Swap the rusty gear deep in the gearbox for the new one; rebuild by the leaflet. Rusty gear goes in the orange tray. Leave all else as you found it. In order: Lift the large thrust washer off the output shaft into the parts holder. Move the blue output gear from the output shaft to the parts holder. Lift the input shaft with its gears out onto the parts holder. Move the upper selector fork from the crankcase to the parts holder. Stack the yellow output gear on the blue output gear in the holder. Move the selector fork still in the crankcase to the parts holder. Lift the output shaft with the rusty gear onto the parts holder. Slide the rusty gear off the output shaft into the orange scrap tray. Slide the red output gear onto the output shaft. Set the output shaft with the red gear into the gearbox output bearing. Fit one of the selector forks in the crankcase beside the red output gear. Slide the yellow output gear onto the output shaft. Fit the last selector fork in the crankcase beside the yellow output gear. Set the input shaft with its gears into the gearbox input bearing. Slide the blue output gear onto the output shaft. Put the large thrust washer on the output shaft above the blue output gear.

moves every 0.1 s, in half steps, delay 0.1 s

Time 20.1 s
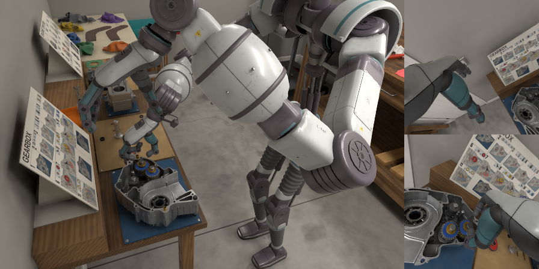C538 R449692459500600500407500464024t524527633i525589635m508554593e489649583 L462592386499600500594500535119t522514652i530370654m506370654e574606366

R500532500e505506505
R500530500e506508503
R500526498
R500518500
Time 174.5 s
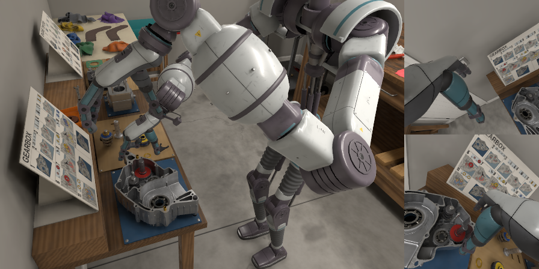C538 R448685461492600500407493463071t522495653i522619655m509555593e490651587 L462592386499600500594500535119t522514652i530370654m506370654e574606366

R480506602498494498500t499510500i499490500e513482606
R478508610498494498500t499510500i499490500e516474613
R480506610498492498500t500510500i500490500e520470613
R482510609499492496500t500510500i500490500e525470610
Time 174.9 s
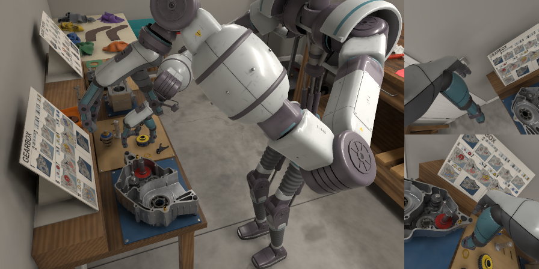C538 R444686480493600499409493459053t521508653i521607655m509555593e493648604 L462591386499600500594501535119t522514652i530370654m506370654e574606366

R479510606498494498500t500510500i500490500e528466605
R477506606498494498500t500510500i501489500e531460601
R480508608498494498500t500509500i501489500e535454600
R480508610498494498500t500509500i501489500
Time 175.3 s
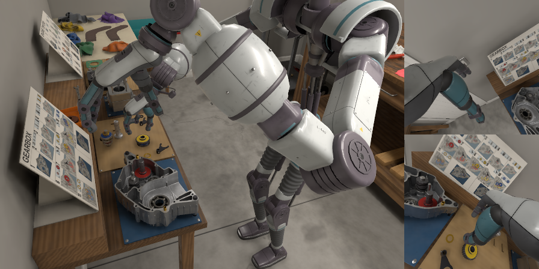C538 R440688502495600498411494455033t521520653i521594655m509555593e499641627 L462592386499600500594501535119t522514652i530370654m506370654e574606366

R480510610498494498500t500510500i500495500
R478508608499492496500t500510500i500495500
R478508608499492496500t501501499i501496499
R479508606498494498500t501506498i502488498m500500498
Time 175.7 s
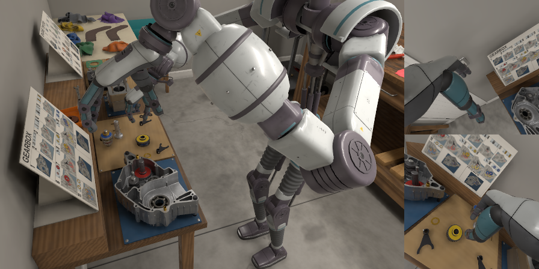C538 R436690525497600497413496450017t521532654i523584655m509555593e507630646 L462592386499600500594500535119t522514652i530370654m506370654e574606366

R482516598498494498500t500502500i500498500m500500501
R484524587498492498500t500504500i500499500m500499500e528450548
R485536570t501511498i501493498m500500497
R488548553t500499501i500503501m500500501
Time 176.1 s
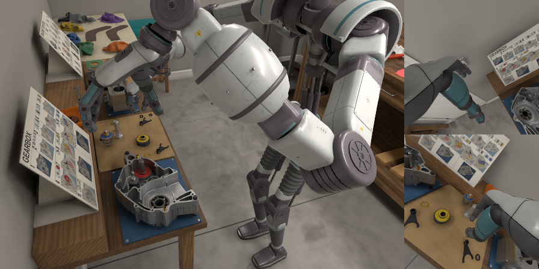C538 R432693546499600496416496446010t522536653i523578654m509554593e515619659 L462592386499600500594501535119t522514652i530370654m506370654e574606366

R494564531t499496501m500500502
R497566518m500500502
R499558508i499502500
R500544502
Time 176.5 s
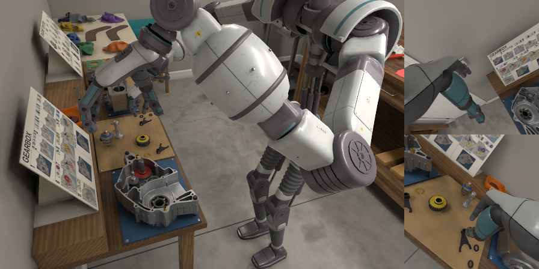C538 R431707554499600495416497445012t521535653i524581655m509554593e517621660 L462592386499600500594500535119t522514652i530370654m506370654e574606366

R500524498
hold
hold
R502500500
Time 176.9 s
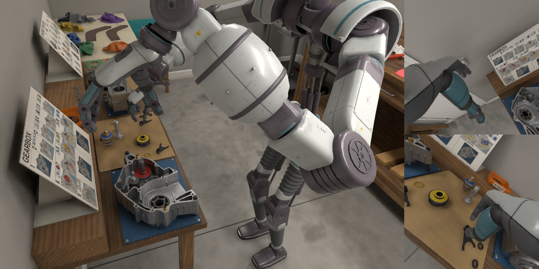C538 R431711554499600495416497445012t521535653i523581655m509554593e517623660 L462592386499600500594501535119t522514652i530370654m506370654e574606366

hold
hold
R500500500500498500500
R502502502500496500500
R502506502500496500500
